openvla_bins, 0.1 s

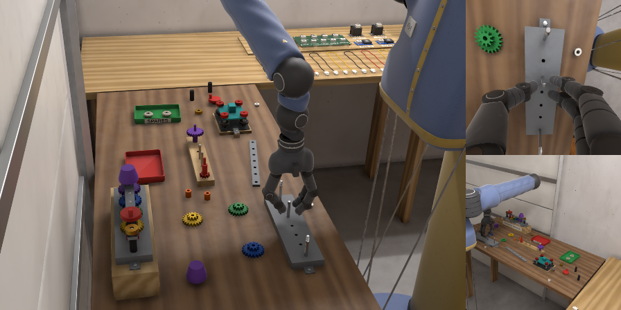R 146 128 1486, 3 84 55, 98 -13 13, 19, tips 0 -21 176, 15 20 179, -15 19 178. Base. Camera 915, 2 -87 -50

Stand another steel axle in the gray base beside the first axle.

124 115 126 128 128 128 31 128 128 128 128 128 128 128 128 128 128 128 128
